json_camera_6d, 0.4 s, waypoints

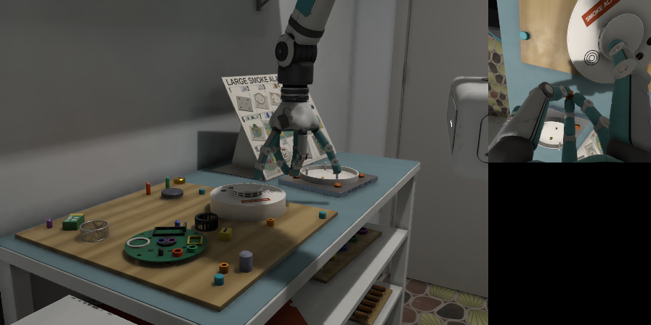R 106 14 989, 0 98 22, -30 -21 93, 9, tips 0 -12 146, 90 -29 144, 7 10 147, -8 10 147, -92 -30 144. Base. Camera 326, 0 -97 -23
{"arm": {"position": [0.106, 0.014, 0.989], "rotation": [-0.953, 0.062, -0.295, -0.301, -0.213, 0.929], "gripper": 0.009, "thumb": [0.000, -0.012, 0.146], "index": [0.090, -0.029, 0.144], "middle": [0.007, 0.010, 0.147], "ring": [-0.008, 0.010, 0.147], "little": [-0.092, -0.030, 0.144]}, "base": [0.000, 0.000, 0.000]}

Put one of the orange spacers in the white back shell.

{"arm": {"position": [0.139, -0.006, 1.084], "rotation": [-0.998, 0.008, -0.069, -0.069, -0.234, 0.970], "gripper": 0.000, "thumb": [0.000, -0.005, 0.143], "index": [0.089, -0.029, 0.145], "middle": [0.003, 0.005, 0.144], "ring": [-0.003, 0.005, 0.143], "little": [-0.089, -0.029, 0.145]}, "base": [0.000, 0.000, 0.000]}
